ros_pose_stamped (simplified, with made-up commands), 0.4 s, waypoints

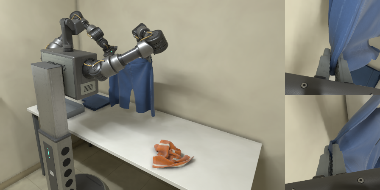R 527 -316 542, 63 13 -76, -77 -3 -64, 3. L 515 21 491, 64 -9 -76, -77 -2 -64, 11. Base. Camera -748 -1157 850, 76 54 -36, 59 -81 4
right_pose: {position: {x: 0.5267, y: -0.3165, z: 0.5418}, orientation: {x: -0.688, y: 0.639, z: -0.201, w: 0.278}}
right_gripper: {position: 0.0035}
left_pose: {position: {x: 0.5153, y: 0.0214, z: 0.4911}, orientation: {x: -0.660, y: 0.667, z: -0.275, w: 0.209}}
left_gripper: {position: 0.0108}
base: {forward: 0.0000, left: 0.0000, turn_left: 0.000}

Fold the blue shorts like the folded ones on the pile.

right_pose: {position: {x: 0.5261, y: -0.3172, z: 0.5420}, orientation: {x: -0.687, y: 0.640, z: -0.201, w: 0.280}}
right_gripper: {position: 0.0000}
left_pose: {position: {x: 0.5149, y: 0.0230, z: 0.4916}, orientation: {x: -0.660, y: 0.667, z: -0.274, w: 0.210}}
left_gripper: {position: 0.0057}
base: {forward: -0.0001, left: 0.0000, turn_left: 0.000}
